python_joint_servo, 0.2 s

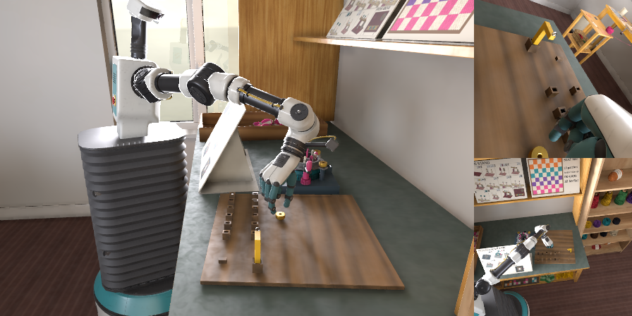R joints -46 108 32 -71 87 -68, 238 -770 48, 0 0 -100, -95 -30 0, 21, tips 15 22 124, 15 72 125, 6 44 74, -10 40 66, -22 39 60. Torso joints 237. Base. Camera -189 -1459 477, 38 86 -34, 91 -41 -2
arm.servo_j([-0.808, 1.892, 0.555, -1.241, 1.513, -1.187])
arm.gripper.move(0.021)
arm.move_thumb(0.015, 0.022, 0.124)
arm.move_index(0.015, 0.072, 0.125)
arm.move_middle(0.006, 0.044, 0.074)
arm.move_ring(-0.010, 0.040, 0.066)
arm.move_little(-0.022, 0.039, 0.060)
torso.move(0.237)
base.move(0.000, 0.000, 0.000)

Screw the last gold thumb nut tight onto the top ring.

arm.servo_j([-0.802, 1.890, 0.559, -1.247, 1.513, -1.185])
arm.move_little(-0.021, 0.039, 0.060)
